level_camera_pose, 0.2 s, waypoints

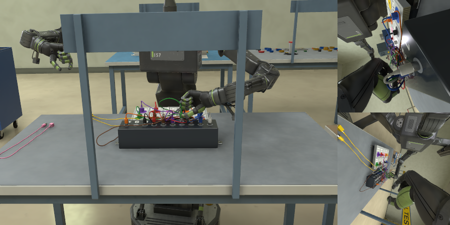R -439 259 1433, 40 51 -76, 89 -1 46, 13, tips 15 27 124, 15 66 125, 6 43 74, -10 40 66, -22 39 59. L 30 411 1235, -86 44 -27, 32 3 -95, 1, tips 18 -33 107, 19 -55 109, 6 -45 63, -10 -44 55, -22 -42 50. Base. Camera 530, -1 31 95, 100 2 0
R390565608540551424589499546013t500500500i500500500m500500500r500500500l500500500 L507603559414544473532503405001t500500500i500500500m500500500r500500500l500500500 B500500500

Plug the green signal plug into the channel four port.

L507604559414544473532503405000t501486492i504517489r500500499
